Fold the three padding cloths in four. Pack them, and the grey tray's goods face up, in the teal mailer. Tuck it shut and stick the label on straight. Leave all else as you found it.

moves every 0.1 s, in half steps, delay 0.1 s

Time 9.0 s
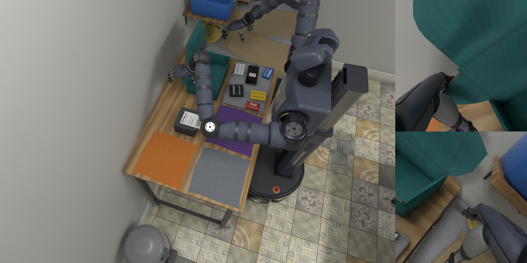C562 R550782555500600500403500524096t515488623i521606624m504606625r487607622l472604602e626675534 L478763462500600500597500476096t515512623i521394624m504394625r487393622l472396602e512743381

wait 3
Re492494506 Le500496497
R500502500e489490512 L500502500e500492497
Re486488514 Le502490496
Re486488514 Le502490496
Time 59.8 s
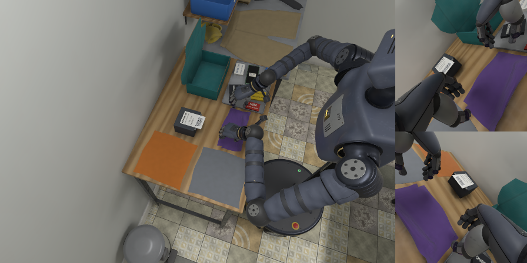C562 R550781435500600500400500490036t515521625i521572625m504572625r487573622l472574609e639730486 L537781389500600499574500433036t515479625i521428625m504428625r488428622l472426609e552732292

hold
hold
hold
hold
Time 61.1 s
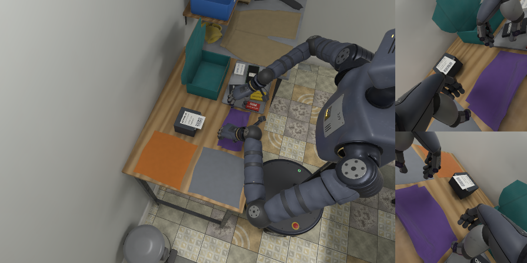C562 R550781435500600500401500486041t515519625i521575625m504575625r487575622l472577609e638729487 L536780386499600500574500433036t515479625i521428625m504428625r488428622l472426609e553731287

R496502483500474500500 L482488445
R496500480500470500500 L481488440500498500500
R496502480500468500500 L481490440500498500500e507472447
R496502480500468500500 L481492443499496498500
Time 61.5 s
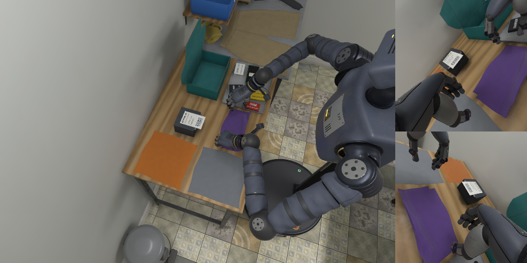C562 R549782430500600500407500463042t515519624i521575625m504575625r487576622l472577609e635727488 L531778373500600500575500434036t515479625i521428625m504428625r488428622l472426609e555727275

R495504478500468500500 L482494447
R495506478500470500500 L484496450500496500500
R496508477500470500500 L487498454
R496508474500468500500 L487500456500496500500
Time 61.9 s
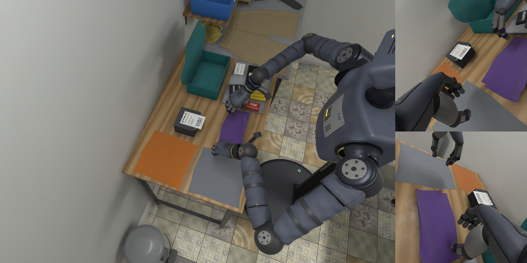C562 R547783426500600500418500443042t515519624i521575625m504575625r487576622l472577609e631727487 L528777362500600500577500436036t515479625i521428625m504428625r488428622l472426609e557722266

R495512473500468500500 L488500461
R495516473500468500500e469500492 L489500465500496500500
R494518474500470500500 L489500465500496500500
R494518474500470500500 L489502465500496500500
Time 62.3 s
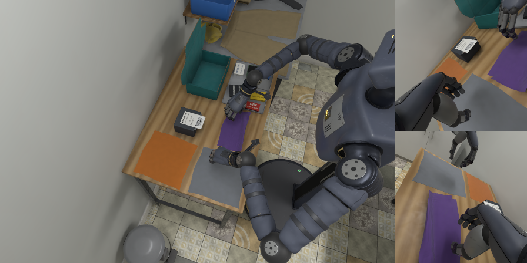C562 R546785420500600500432500427042t515519624i521575625m504575625r487576622l472577609e624727485 L525777355500600500578500438036t515479625i521428625m504428625r488428622l472426609e561719260

R495522475500468500500 L489500462500496500500
R496524477500468500500 L489500459500496500500
R497528481500470500500 L488500452500496500500
R498530486500472500500 L486502446500496500500
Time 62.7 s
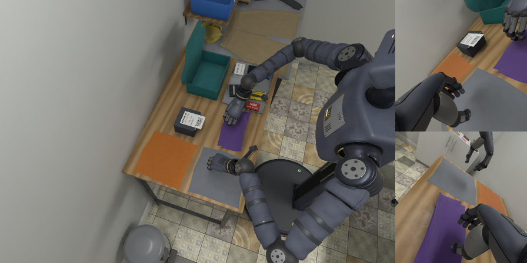C562 R545791415500600500453500412042t515519624i521575625m504575625r487576622l472577609e618730482 L522777345500600500580500441036t515479625i521428625m504428625r488428622l472426609e564716253

R498532491500474500500 L486506444500496500500e521470466
R499534493500478500500 L488512442500494500500
R500530497500486500500 L488512452
R500522497500490500500 L492508465500498500500
